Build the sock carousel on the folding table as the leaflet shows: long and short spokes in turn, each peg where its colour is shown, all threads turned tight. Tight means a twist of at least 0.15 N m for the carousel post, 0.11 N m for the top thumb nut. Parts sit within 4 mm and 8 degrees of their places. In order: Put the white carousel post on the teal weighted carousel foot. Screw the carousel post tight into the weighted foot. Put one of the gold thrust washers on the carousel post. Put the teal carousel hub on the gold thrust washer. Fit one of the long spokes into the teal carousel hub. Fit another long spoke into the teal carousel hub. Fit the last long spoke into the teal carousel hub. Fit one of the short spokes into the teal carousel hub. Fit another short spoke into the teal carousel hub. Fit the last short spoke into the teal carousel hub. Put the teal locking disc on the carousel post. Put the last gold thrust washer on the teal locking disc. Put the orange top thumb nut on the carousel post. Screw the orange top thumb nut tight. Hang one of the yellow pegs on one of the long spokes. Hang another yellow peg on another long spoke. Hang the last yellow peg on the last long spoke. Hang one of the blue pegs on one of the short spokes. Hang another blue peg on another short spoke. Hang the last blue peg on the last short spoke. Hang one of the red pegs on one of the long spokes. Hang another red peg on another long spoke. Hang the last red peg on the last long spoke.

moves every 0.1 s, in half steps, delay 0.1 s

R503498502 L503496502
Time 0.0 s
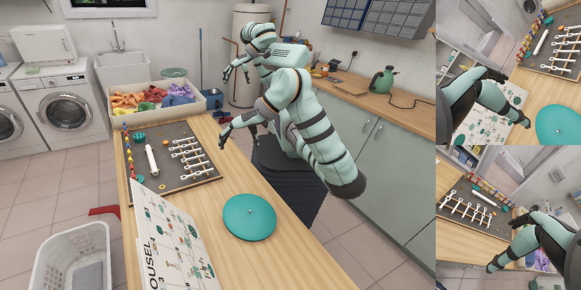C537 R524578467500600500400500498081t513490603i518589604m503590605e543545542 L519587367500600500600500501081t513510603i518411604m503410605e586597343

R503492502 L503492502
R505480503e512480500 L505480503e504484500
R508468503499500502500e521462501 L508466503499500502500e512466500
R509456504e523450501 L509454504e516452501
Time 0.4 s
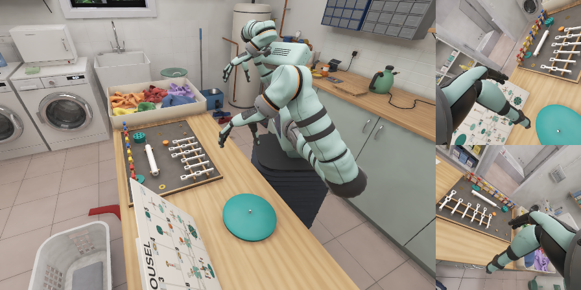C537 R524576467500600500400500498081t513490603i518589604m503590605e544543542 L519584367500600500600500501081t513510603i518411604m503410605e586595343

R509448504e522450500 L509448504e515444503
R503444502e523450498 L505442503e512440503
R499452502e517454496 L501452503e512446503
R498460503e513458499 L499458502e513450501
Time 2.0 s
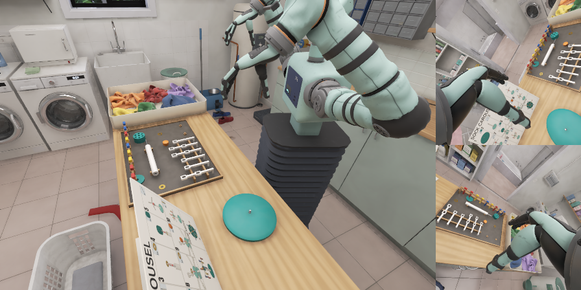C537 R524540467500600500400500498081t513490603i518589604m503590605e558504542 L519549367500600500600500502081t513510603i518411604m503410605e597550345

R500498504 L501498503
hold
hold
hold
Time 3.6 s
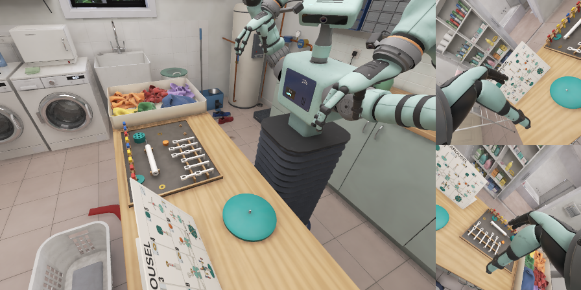C537 R534541428500600500409500459081t513490603i518589604m503590605e536503511 L569549334500600500591500541081t513510603i518411604m503410605e650549345

B501508577
B501507575
B501507571
B501507566
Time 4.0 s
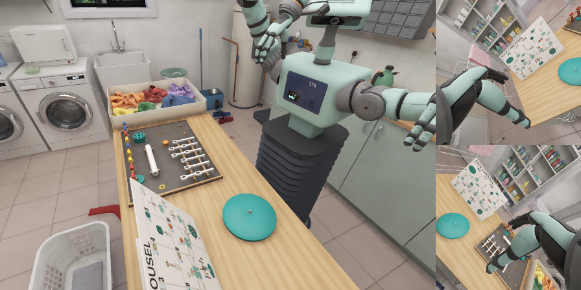C537 R547541409500600500421500439081t513490603i518589604m503590605e529503490 L603549326500600500580500561081t513510603i518411604m503410605e678549355

B501506559
B501505551
B501504542
B501503532
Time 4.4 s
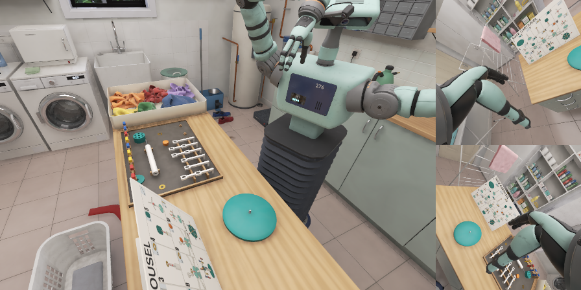C537 R558541398500600500431500427081t513490603i518589604m503590605e528503475 L627549324500600500569500573081t513510603i518411604m503410605e697549365

B500502522
B500501512
hold
hold
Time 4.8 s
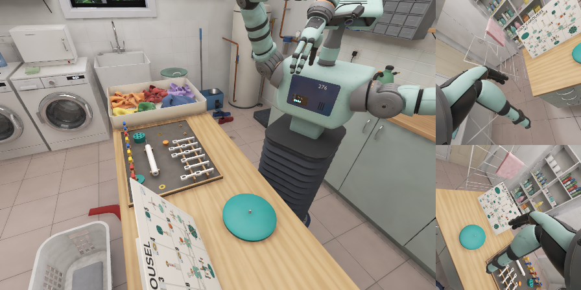C537 R562541395500600500435500424081t513490603i518589604m503590605e528503470 L633549325500600500566500576081t513510603i518411604m503410605e701549369

hold
hold
hold
hold
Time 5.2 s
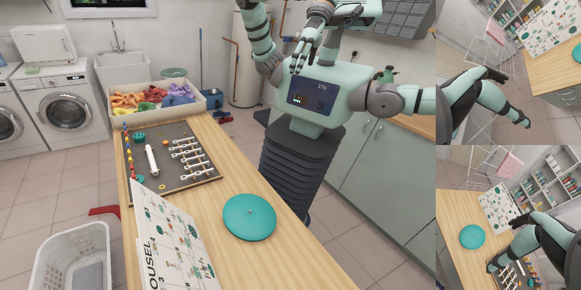C537 R561541395500600500435500424081t513490603i518589604m503590605e528503470 L633549325500600500566500576081t513510603i518411604m503410605e701549368

hold
hold
hold
E491501
E467504
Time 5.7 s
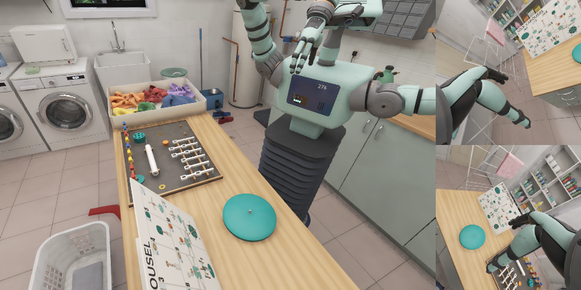C537 R561541395500600500435500424081t513490603i518589604m503590605e528503470 L633549325500600500566500575081t513510603i518411604m503410605e701549368

E435507
E402511
E379514
E368515
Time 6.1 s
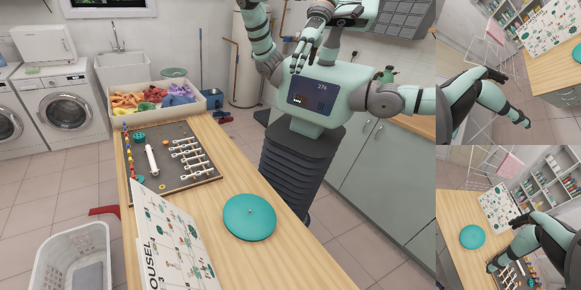C537 R561541395500600500435500424081t513490603i518589604m503590605e528503470 L633549325500600500566500575081t513510603i518411604m503410605e701549368

E372515
E390512
E421509
E455505
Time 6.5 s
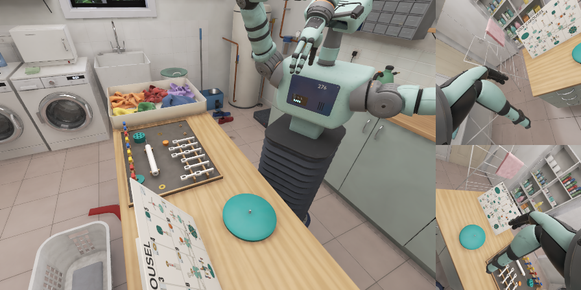C537 R561541395500600500435500424081t513490603i518589604m503590605e528503470 L633549325500600500566500575081t513510603i518411604m503410605e701549368

hold
hold
hold
hold
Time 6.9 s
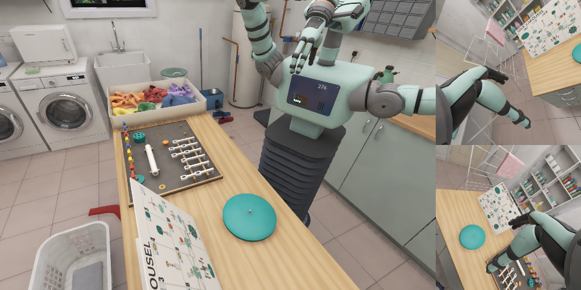C537 R561541395500600500435500424081t513490603i518589604m503590605e528503470 L633549325500600500566500575081t513510603i518411604m503410605e701549368

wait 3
R504502502500500496500
R512508499498502486500
R522514496496502476500e489510490
R535520493497504465500e486514488
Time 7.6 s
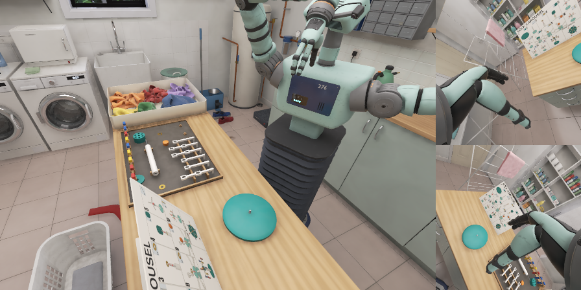C537 R564542394507600499434504425081t513490603i518589604m503590605e526504469 L633549325500600500566500575081t513510603i518411604m503410605e701549368

R546524494497508452500e477522484
R555524492500512437500e467528481
R566518493504516426500e462536478
R573506497508522412500e458542477
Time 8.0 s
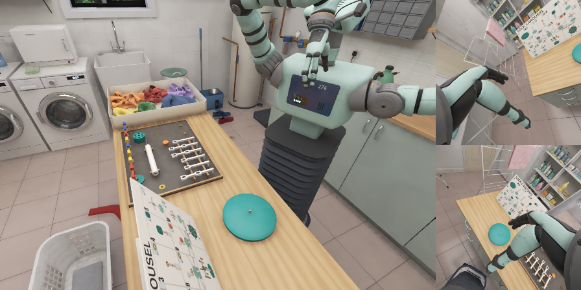C537 R576547392545589498436531430081t513490603i518589604m503590605e520510465 L633549325500600500566500575081t513510603i518411604m503410605e701549368

R575492497516532401500e453552478
R571470497527540388500e451558478
R561450495539544378500e448564483
R538430490553548372500e448572483
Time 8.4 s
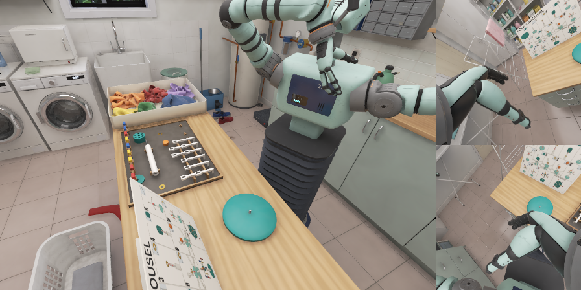C537 R592544391589544491458575450081t513490603i518589604m503590605e513518461 L633549325500600500566500575081t513510603i518411604m503410605e701549368

R509418482568550364500e447582485
R474414471582550360500
R439420461595546355500
R407438453601540352500
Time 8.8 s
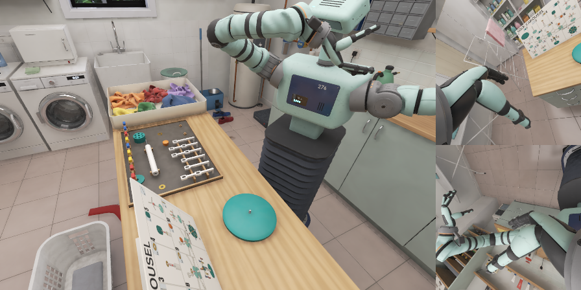C537 R593523383574459447552585506081t513490603i518589604m503590605e500538459 L633549325500600500566500575081t513510603i518411604m503410605e701549368

R380464449608532348500
R361496448609526346500
R344530451605522345500
R317562455599526339500e470610528
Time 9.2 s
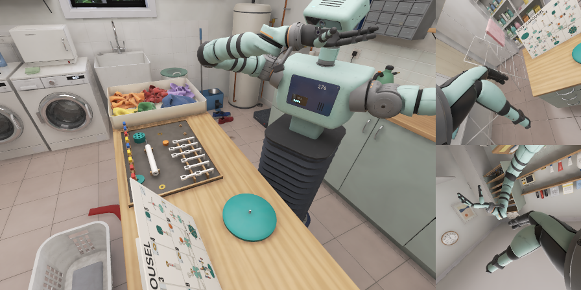C537 R564519369511479403595474516081t513490603i518589604m503590605e492558462 L633549325500600500566500575081t513510603i518411604m503410605e701549368

R270594463591536333500
R220628487577550337500
R193660523566564356500e483604583
R194684566557572386500e493592586
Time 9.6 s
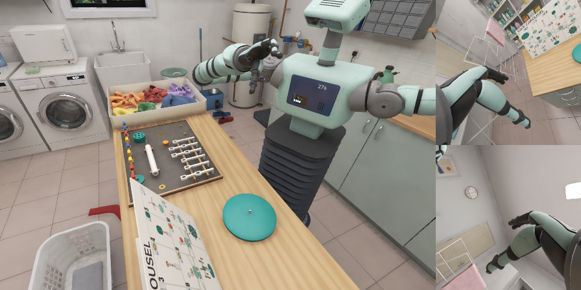C537 R510545362498546411505411454081t513490603i518589604m503590605e486580477 L633549325500600500566500575081t513510603i518411604m503410605e701549368

R219700609557574414500e501574588
R256702648557570435500e506558586
R306688669554560446500e510544579
R355664673547548454500e510532570
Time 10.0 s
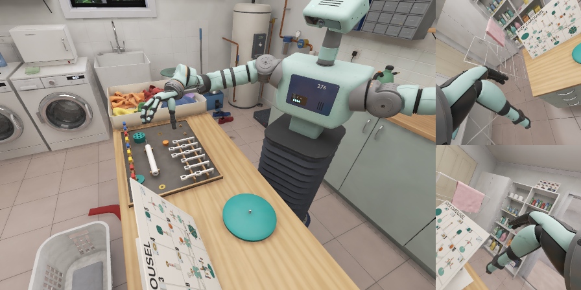C537 R452589388499581441432456442081t513490603i518589604m503590605e487594496 L633549325500600500566500575081t513510603i518411604m503410605e701549368

R399634662541538463500e511522559
R433604639533530470500e509514545
R458574611525522477500e507506535
R477546576517514484500e504504522
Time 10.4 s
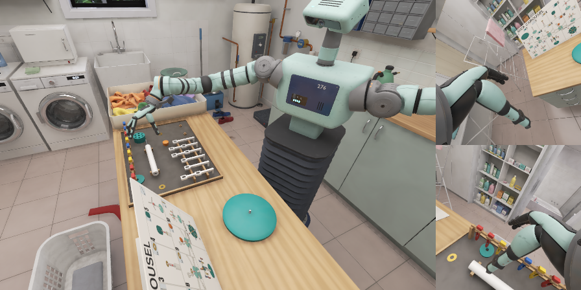C537 R432617420511592463411492455081t513490603i518589604m503590605e489598507 L633549325500600500566500575081t513510603i518411604m503410605e701549368

R490520542511508492500e504502511
hold
R501498503
hold
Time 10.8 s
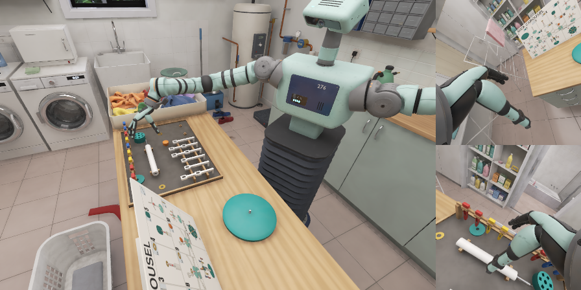C537 R429622428514594469409500459081t513490603i518589604m503590605e489598509 L633549325500600500566500575081t513510603i518411604m503410605e701549368

hold
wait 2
R501494503
hold
R503494504
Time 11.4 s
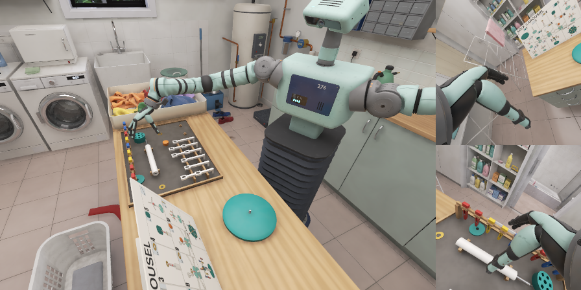C537 R429622428514594469409500459081t513490603i518589604m503590605e489598509 L633549325500600500566500575081t513510603i518411604m503410605e701549368

hold
hold
R502524501t500501500i500499500m500499500 L478516500500516500500
R502554501t500506501i500494501m500493500 L452534498500532500500
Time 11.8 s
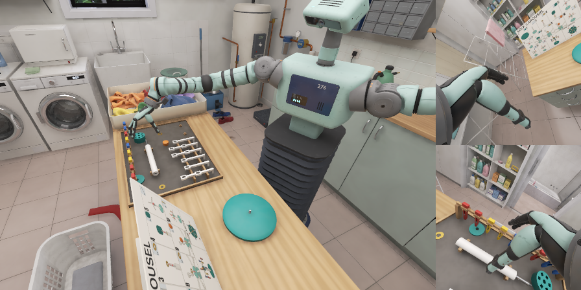C537 R429622429514594469409500459081t513490603i518589604m503590605e489598509 L633549325500600500566500575081t513510603i518411604m503410605e701549368

R500578500t500511501i500489501m500488500 L434548498500544500500
R500590500498500499500t500515501i500486501m500488500 L422556499500552500500
R502578501t500513500i500488500m500488500 L419558497499554502500
R502554501t500512500i500489500m500488500 L420558495499554502500
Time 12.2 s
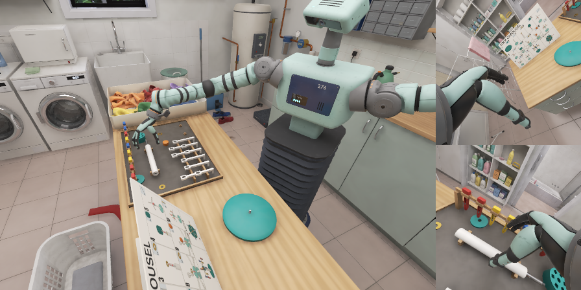C537 R429640428515594469409501459061t513502605i518576606m504578605e492607508 L616561324501600500588499547081t513510603i518411604m503410605e695538369

R503526504t500512500i500489500m500488500 L420558495501554503500
Rt500506500i500495500m500495500 L420558495500554504500e416474471
Rt500504500i500495500m500495500 L420558495498552504500e418512454
Rt500503499i500496499m500498499 L421558496499550502500e421542444
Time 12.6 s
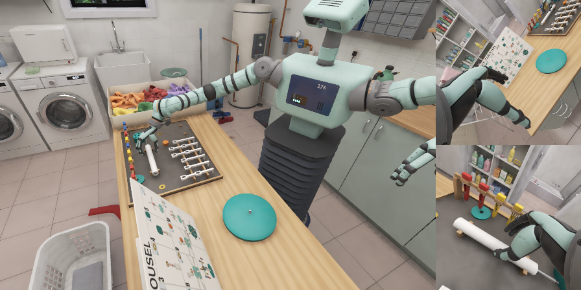C537 R429646428514594468409500459039t513514605i518565606m504566605e493608508 L598574322501600500600499507081t513510603i518411604m503410605e677532364

Rt499500500i500498500m500498500 L435552496501544503500e432556448
R502496501t500506499i500495499m500498499 L451538500498534504500e448544465
Rt501518497i500488498m500494499 L476520504496518503500e471522483
Rt500502500i500499500m500499500 L495504506
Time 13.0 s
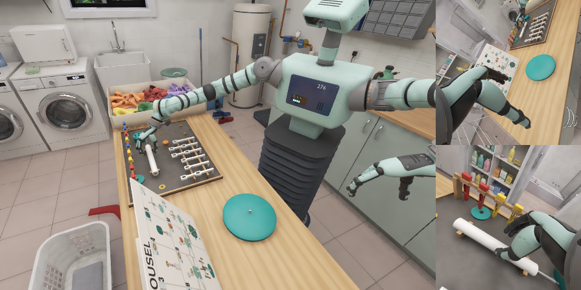C537 R429646428514594469409500459034t512516604i518562605m504564605e493608508 L585584321501600500598499480081t513510603i518411604m503410605e667540356

Rt500495501i500505501 L502498505
hold
hold
hold
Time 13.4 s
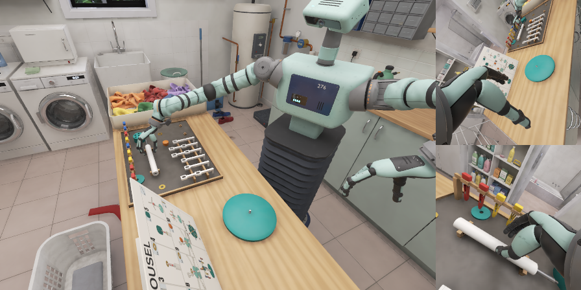C537 R430646429514594468409500459031t513518604i518561605m504562605e493608508 L585585322500600499597500477081t513510603i518411604m503410605e667541356

R501498498
R501498498
hold
hold
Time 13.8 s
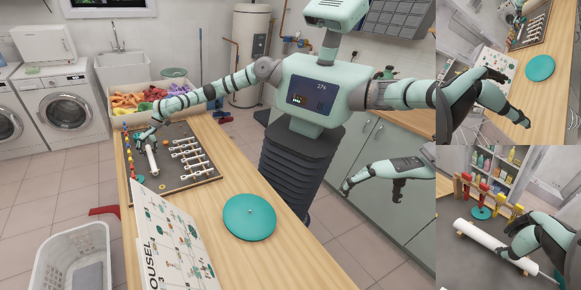C537 R429646428514594468409500459033t513516605i518562605m504562605e493608507 L584585322500600499597500478081t513510603i518411604m503410605e667541356

hold
hold
R503514499
R505532498
R505530498502498501500
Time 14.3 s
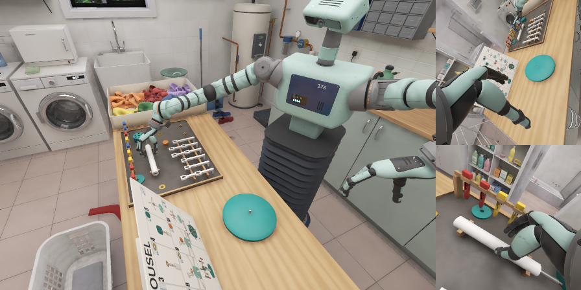C537 R430650428515594468409500459033t513516605i518562605m504562605e494610507 L584585322500600499597500478081t513510603i518411604m503410605e666541356

R503522499
R503512499
R504504502
hold
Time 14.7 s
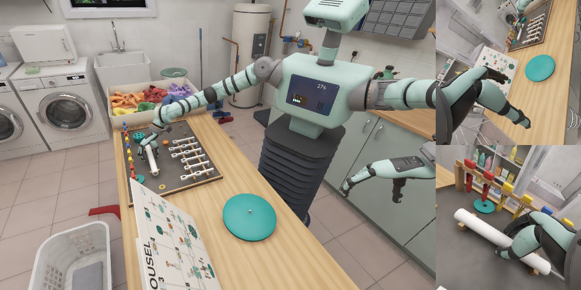C537 R430654427514594469409500458033t513516605i518562605m504562605e495611506 L584585322500600499597500478081t513510603i518411604m503410605e667541356

R502496501
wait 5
R503496504
hold
hold
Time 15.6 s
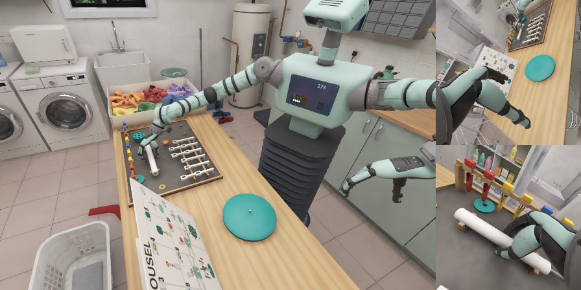C537 R430654427514594469409500458033t513516605i518562605m504562605e495611506 L584585322500600499597500478081t513510603i518411604m503410605e667541356

hold
Rt500506500i500495500m500496500
hold
Rt500506500i500494500m500496500
Rt500505500i500494500m500496501
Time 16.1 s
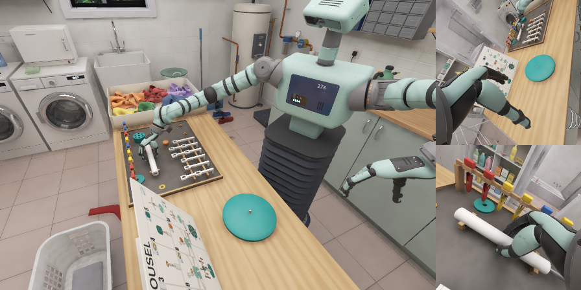C537 R430654427514594469409500458025t513521605i518558605m504559605e495611506 L584585322500600499597500478081t513510603i518411604m503410605e667541356

Rt500500499i500494500m500496501
Rt500499500i500499500m500495500
Rt500501499i500498499m500499499
Rt501511498i500491498m500497499
Rt502520494i499486495m500495497
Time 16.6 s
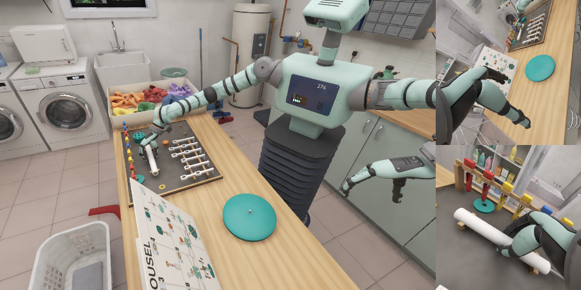C537 R430654427514594469409500458020t513522604i518555606m504556605e495611506 L584585322500600499597500478081t513510603i518411604m503410605e667541356

Rt502526491i499482494m500492497
Rt502524491
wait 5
R502476501
R502450501499498502500
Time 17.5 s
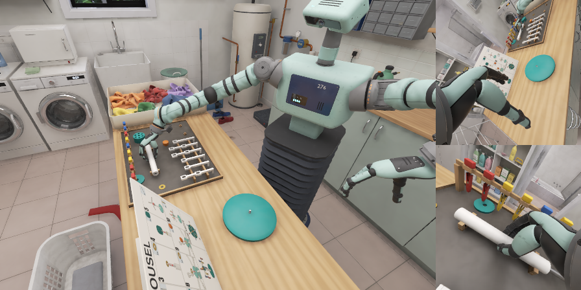C537 R430653427514594469409500458019t513524604i518555606m503555605e495611506 L584585322500600499597500478081t513510603i518411604m503410605e667541356

R504416500501492512500
R511392496506484523500
R535394479512472535500
R564410461515462546500
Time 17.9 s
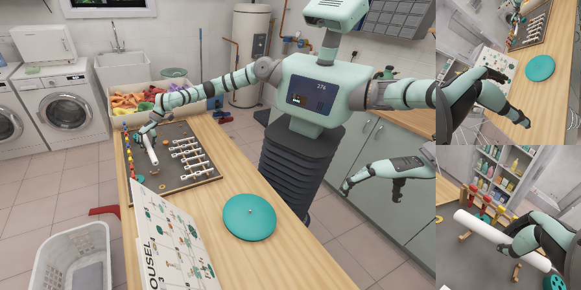C537 R431635427505596473414490450019t512524604i518555606m503555605e492605510 L584585322500600499597500478081t513510603i518411604m503410605e667541356

R590442445515460550500
R607470433514460547500
R613486427513462545500
R615490428512464542500
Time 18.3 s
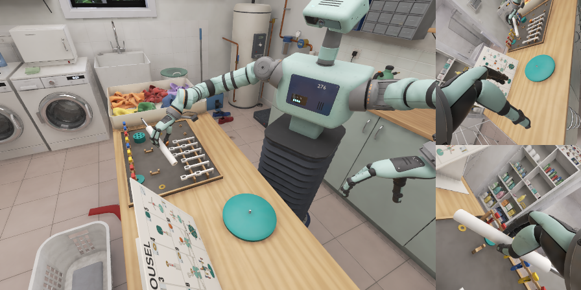C537 R451625414475595481440470426019t512524604i518555606m503555605e492604511 L584585322500600499597500478081t513510603i518411604m503410605e666541356

R614492430512464542500
R614492430512464542500
R614492430512464542500
R613492431512464542500
